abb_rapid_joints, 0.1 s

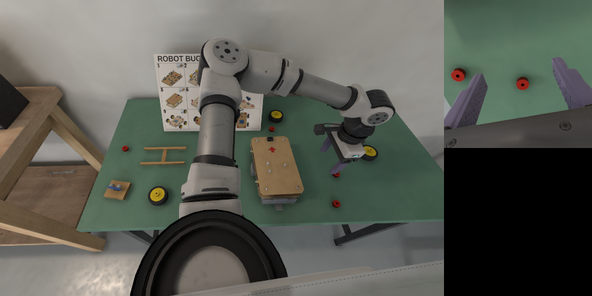R joints 3 105 102 106 79 75 -11, 527 -399 106, 0 0 -100, 100 -7 0, 74. Torso joints 652. Base. Head -7 54. Camera 242 -9 634, 58 -7 -81, -13 -99 0
MoveAbsJ [3.1,104.7,101.9,105.6,78.7,74.8,-11.4], vmax, fine, tool0;
g_MoveTo 74.3;
Set_torso [652.3];
Set_base [0.0,0.0,0.0];
Set_head [-7.4,54.3];

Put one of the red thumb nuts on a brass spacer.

MoveAbsJ [10.2,103.7,105.3,99.1,78.7,73.2,-36.2], vmax, fine, tool0;
Set_base [0.2,0.1,0.0];
